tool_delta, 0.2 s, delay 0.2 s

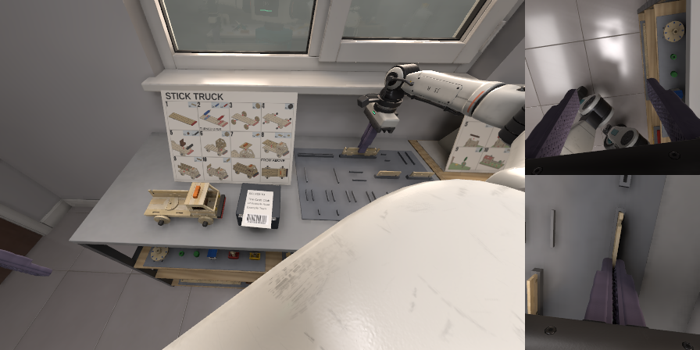R 387 446 528, 0 100 0, 4 0 100, 3. L -404 350 29, 0 100 -1, 3 1 100, 86. Base. Head -33 49. Camera 498, 0 75 66, 100 0 0

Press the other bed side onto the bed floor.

R531479469500500500497 L500500500 B500500500
